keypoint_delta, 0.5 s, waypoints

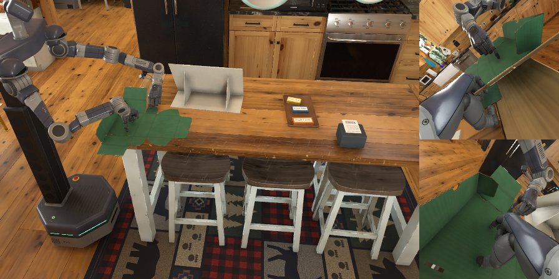R -463 1154 1589, 1 100 1, 12 -1 99, 49, tips 16 3 124, 15 90 125, 6 43 72, -10 40 64, -21 40 58. L -356 1168 1774, -3 97 -24, 12 24 96, 18, tips 17 -24 106, 17 -70 108, 6 -44 74, -10 -40 66, -22 -39 60. Base. Camera 1170, -1 62 78, 100 2 0

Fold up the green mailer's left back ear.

R502519498497499504497500495t499502500i500501500m500500499r500500499l501500499 L501494499496498478495487472t500500500i500500499m500500500r499500500l501501500 B500500500
